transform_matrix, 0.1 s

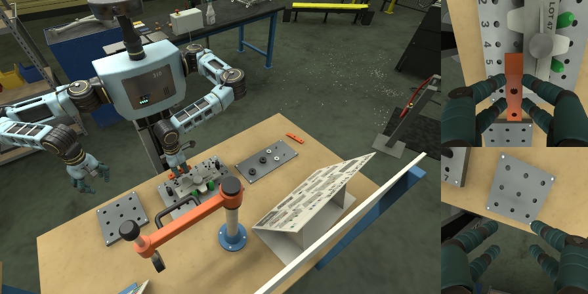R 318 -332 215, 0 0 -100, 38 -93 0, 40, tips 19 -28 131, 19 28 131, -19 28 131, -19 -28 130. L 385 -54 139, -1 1 -100, 100 -1 -1, 15, tips 19 15 129, 19 -16 131, -19 -16 130, -19 15 130. Base. Camera 939 -170 862, -58 33 -74, 54 84 -5
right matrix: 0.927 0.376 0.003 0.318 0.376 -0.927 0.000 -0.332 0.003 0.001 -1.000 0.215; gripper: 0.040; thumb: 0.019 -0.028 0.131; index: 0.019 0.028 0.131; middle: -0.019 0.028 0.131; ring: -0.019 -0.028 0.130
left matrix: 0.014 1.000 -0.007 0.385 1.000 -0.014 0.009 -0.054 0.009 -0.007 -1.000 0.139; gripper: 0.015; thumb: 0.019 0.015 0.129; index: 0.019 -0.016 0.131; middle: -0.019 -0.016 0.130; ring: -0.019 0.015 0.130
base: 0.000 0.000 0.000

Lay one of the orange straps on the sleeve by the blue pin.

right matrix: 0.927 0.376 0.003 0.318 0.376 -0.927 0.001 -0.332 0.003 0.000 -1.000 0.215; thumb: 0.019 -0.029 0.130; index: 0.019 0.029 0.131; middle: -0.019 0.029 0.131
left matrix: -0.006 1.000 -0.004 0.388 1.000 0.006 -0.001 -0.084 -0.001 -0.004 -1.000 0.124; gripper: 0.000; thumb: 0.019 -0.011 0.116; index: 0.019 0.023 0.103; middle: -0.019 0.023 0.103; ring: -0.019 -0.022 0.104
